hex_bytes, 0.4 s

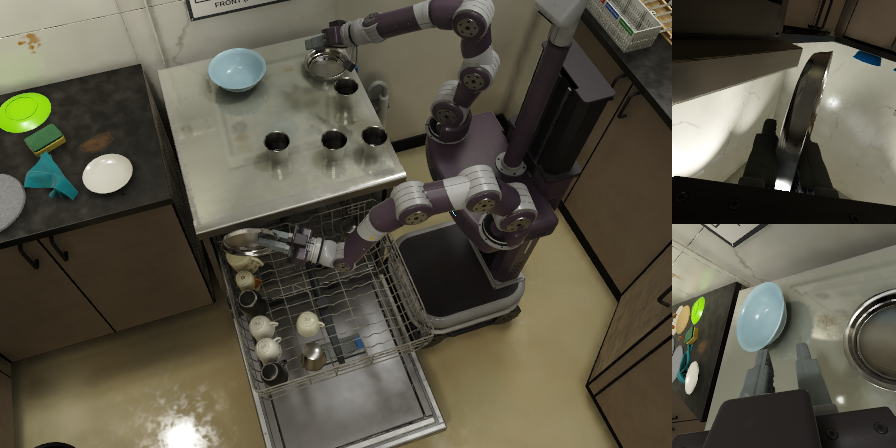R -70 1221 1373, -79 53 31, 60 57 56, 25. L -196 1381 812, -97 -18 17, -19 6 -98, 18. Base. Camera 2241, 0 85 53, 100 0 0

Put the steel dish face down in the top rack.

8A3CB97D979F5BF79FBA985D9106C75DF7B8518FFF800800800
